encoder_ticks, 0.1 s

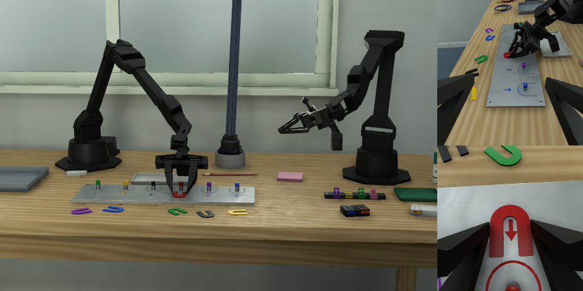R joints 64 26 106 117 -40 105, 378 -88 21, 68 8 -73, 12 -99 0, 37. L joints 22 -12 133 82 50 60, 328 194 191, 17 -89 -42, -98 -12 -15, 66. Camera 2115 298 562, -96 -15 -23, -16 99 0
2774,2344,3256,3380,1592,3240,37,2299,1913,3565,2982,2620,2726,66

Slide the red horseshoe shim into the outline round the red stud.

2776,2343,3258,3381,1588,3243,33,2299,1913,3565,2982,2620,2726,66
